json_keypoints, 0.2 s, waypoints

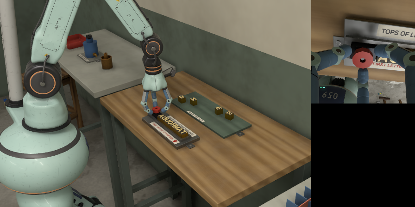R 327 -116 54, -1 0 -100, -39 -92 0, 39, tips 0 -28 146, 24 14 146, -23 13 146. Base. Camera -289 -1203 756, 43 76 -48, 85 -53 -8
{"arm": {"points": [327.8, -115.9, 174.2, 338.5, -89.0, 54.1, 315.5, -143.0, 54.3], "thumb": [0.0, -27.7, 146.3], "index": [23.8, 13.6, 146.2], "middle": [-23.5, 13.4, 146.4]}, "base": [0.0, 0.0, 0.000]}

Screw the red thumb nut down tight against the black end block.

{"arm": {"points": [327.6, -115.8, 173.9, 324.6, -86.6, 53.9, 329.4, -145.1, 53.9], "thumb": [0.0, -27.6, 146.1], "index": [23.5, 13.4, 146.1], "middle": [-23.9, 14.1, 146.2]}, "base": [-0.1, 0.0, 0.000]}
